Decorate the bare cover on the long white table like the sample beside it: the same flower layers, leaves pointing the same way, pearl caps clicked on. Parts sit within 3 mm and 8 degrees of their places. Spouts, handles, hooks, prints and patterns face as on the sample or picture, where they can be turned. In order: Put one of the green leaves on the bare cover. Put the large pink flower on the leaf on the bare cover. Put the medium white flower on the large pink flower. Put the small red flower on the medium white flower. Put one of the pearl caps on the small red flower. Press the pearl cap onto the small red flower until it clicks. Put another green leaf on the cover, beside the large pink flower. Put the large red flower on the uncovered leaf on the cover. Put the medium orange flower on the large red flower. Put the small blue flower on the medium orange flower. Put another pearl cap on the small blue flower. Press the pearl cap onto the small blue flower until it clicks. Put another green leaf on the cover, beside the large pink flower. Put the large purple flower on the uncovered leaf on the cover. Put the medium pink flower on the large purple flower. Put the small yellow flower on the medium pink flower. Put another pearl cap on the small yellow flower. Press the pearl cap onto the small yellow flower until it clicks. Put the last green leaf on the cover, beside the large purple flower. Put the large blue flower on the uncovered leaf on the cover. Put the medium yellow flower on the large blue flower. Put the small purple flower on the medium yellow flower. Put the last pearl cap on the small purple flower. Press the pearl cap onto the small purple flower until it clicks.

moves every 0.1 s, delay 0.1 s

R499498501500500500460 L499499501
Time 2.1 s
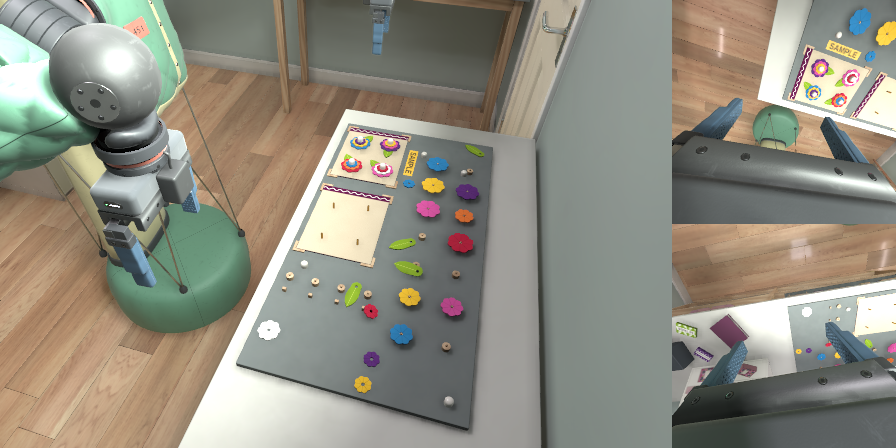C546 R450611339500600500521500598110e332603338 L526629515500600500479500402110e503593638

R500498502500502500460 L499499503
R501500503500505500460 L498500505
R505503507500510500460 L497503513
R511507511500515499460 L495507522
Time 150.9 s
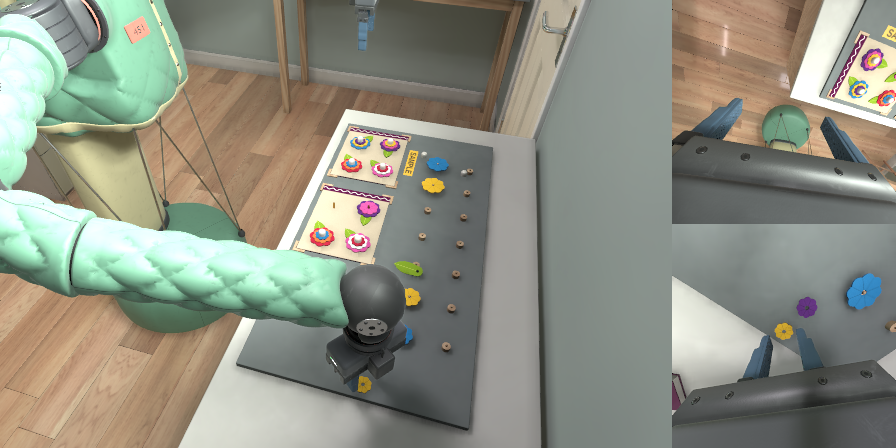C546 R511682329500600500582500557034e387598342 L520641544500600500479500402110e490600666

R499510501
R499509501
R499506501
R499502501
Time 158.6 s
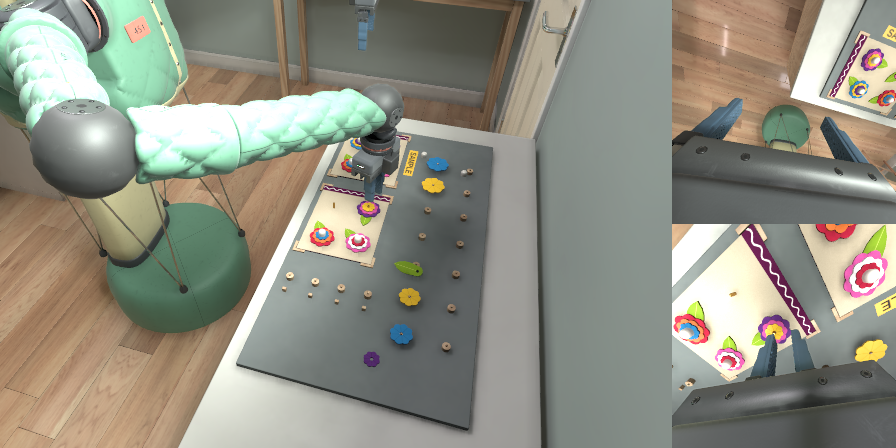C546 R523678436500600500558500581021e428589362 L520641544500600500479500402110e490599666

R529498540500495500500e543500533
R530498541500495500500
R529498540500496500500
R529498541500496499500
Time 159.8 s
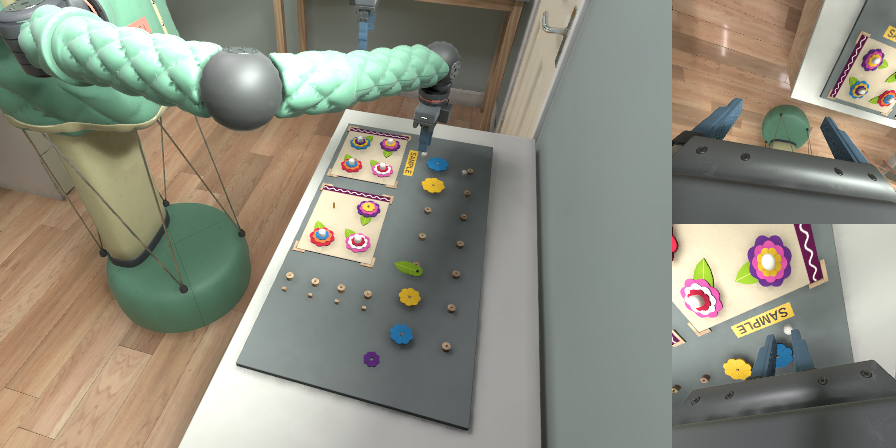C546 R555679479500600500541500591021e463592397 L520641544500600500479500402110e490600665

R499503500500498499500
R499501500
hold
hold
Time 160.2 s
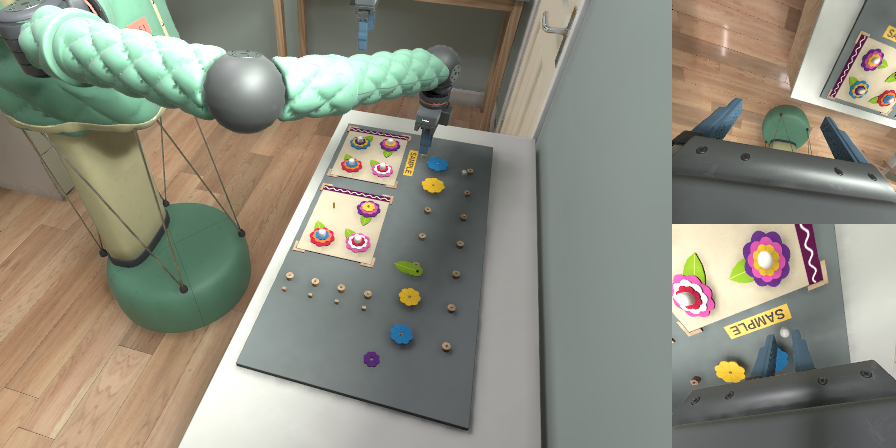C546 R556681479500600500539500592021e464592397 L520641544500600500479500402110e490600666

hold
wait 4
R499498498
hold
hold
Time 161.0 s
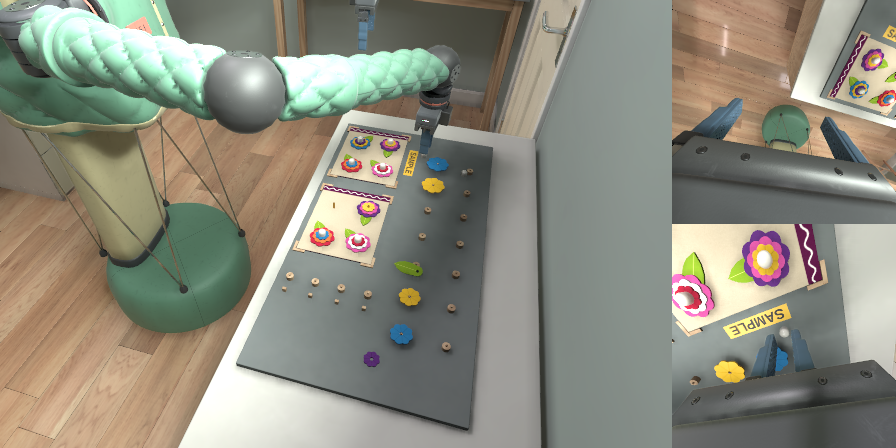C546 R556681479500600500539500592021e463592397 L520641544500600500479500402110e490600665

R498499500
hold
hold
hold
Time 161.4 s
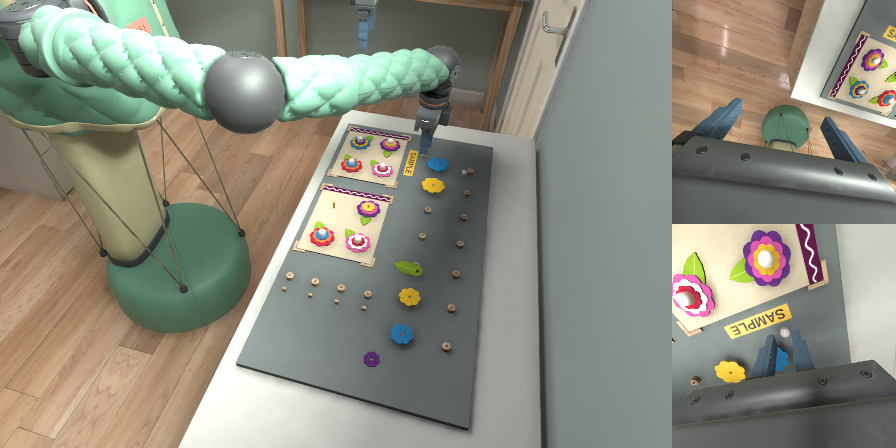C546 R555681479500600500539500592021e463593397 L520641544500600500479500402110e490600665

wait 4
R499502500
R499506500
R499509500
R499508500
R499506500
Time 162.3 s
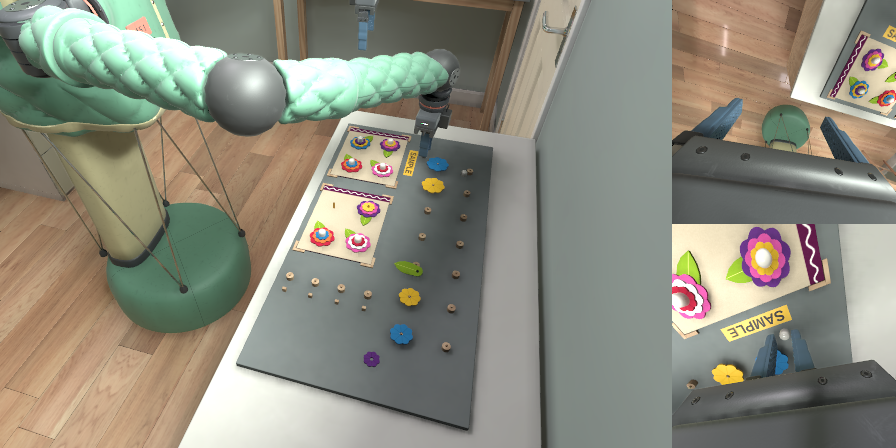C546 R556684479500600500539500592021e464595398 L520641544500600500479500402110e490600665

R499503500
hold
hold
R498498499500500500479
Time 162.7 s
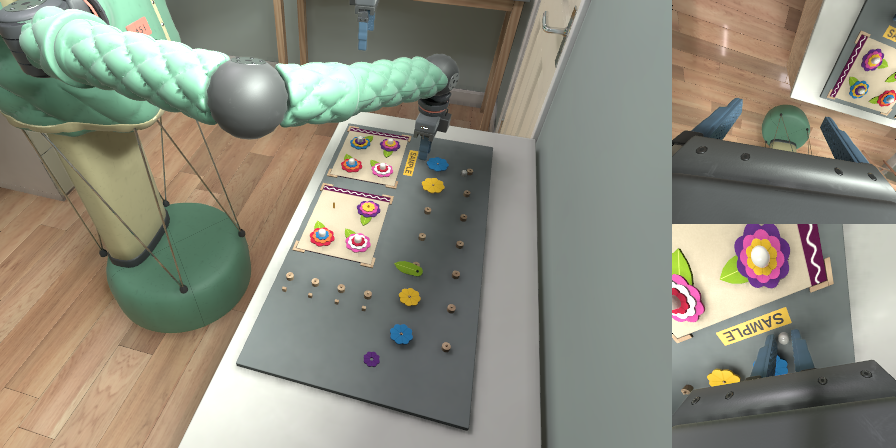C546 R556686480500600500539500592021e464595398 L520641544500600500479500402110e490600665

hold
hold
hold
hold
hold
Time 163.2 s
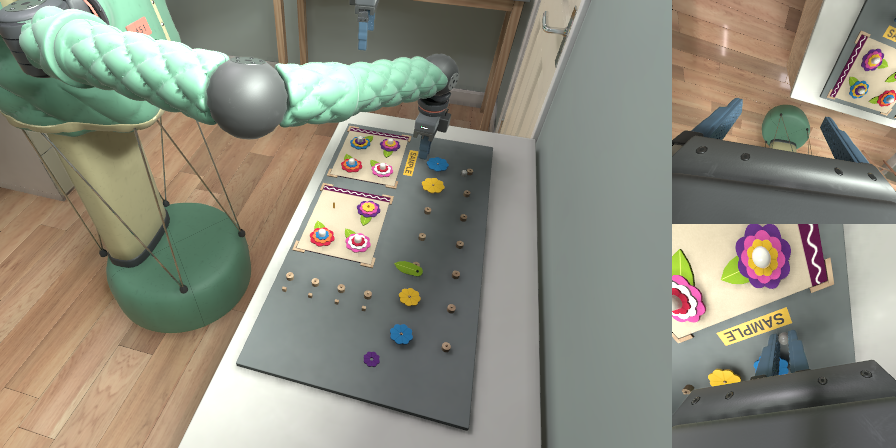C546 R556686479500600500539500592013e464595398 L520641544500600500479500402110e490600665

hold
R499496499
R499493499
R499488500
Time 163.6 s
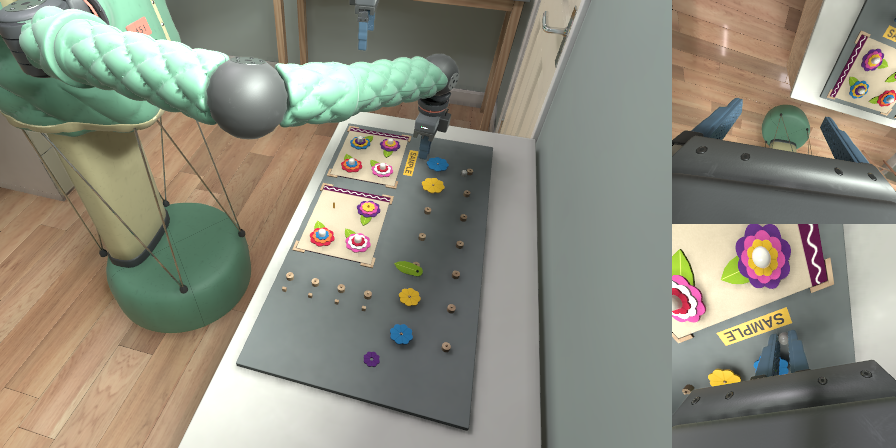C546 R556685479500600500539500592013e464595397 L520641544500600500479500402110e490600665

R498486499
R496484495
R492485490
R485487480
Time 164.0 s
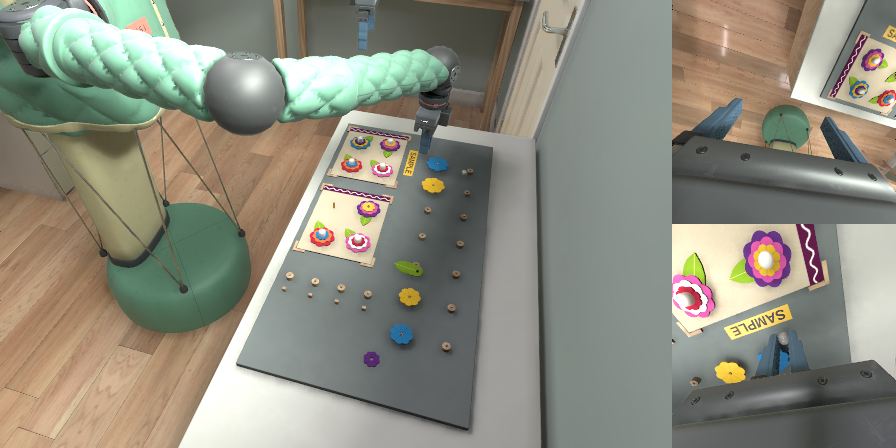C546 R555680478500600500539500592013e462592395 L520641544500600500479500402110e490600665

R479490469e483495478
R473494461
R469497456
R467499455500500501500
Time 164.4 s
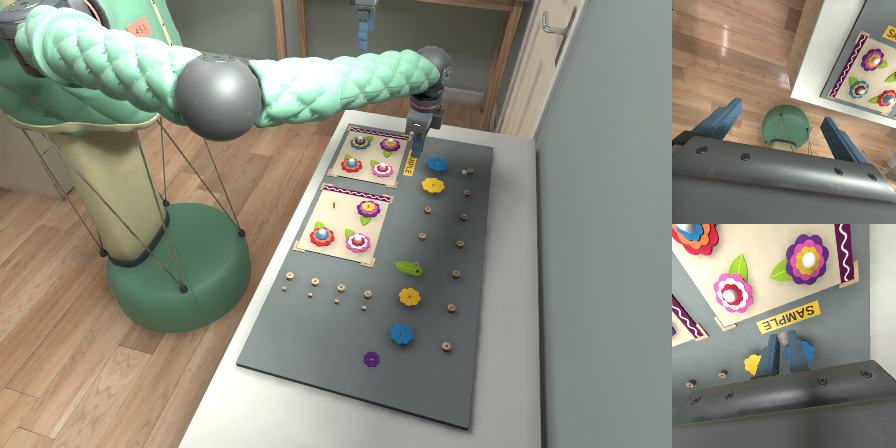C546 R546677465501600500539500592013e451589381 L520641544500600500479500402110e490600665

R468499456
R468499455e467502469
R468499455e467503471
R470499458e468504474
